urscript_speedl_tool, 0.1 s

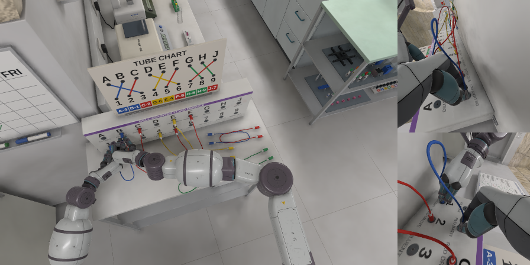R -342 961 432, -32 34 88, -95 -5 -32, 0, tips 23 45 153, 25 67 156, 8 54 86. L -417 1055 409, -25 35 90, -96 6 -29, 0, tips 22 -45 153, 25 -67 155, 9 -54 86. Base. Camera 2002, 0 90 44, 100 0 0

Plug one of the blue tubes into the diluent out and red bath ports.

speedl(in_tool([-0.005, 0.007, -0.006, 0.00, 0.00, 0.00]), a=5) # right
rq_move(255) # right
set_thumb([0.000, 0.000, 0.000]) # right
set_index([0.000, 0.000, 0.000]) # right
set_middle([0.000, 0.000, 0.000]) # right
speedl(in_tool([-0.012, 0.007, -0.002, 0.00, 0.00, 0.00]), a=5) # left
rq_move(254) # left
set_thumb([0.000, 0.000, 0.000]) # left
set_index([0.000, 0.000, 0.000]) # left
set_middle([0.000, 0.000, 0.000]) # left
set_base([0.000, 0.000, 0.00])
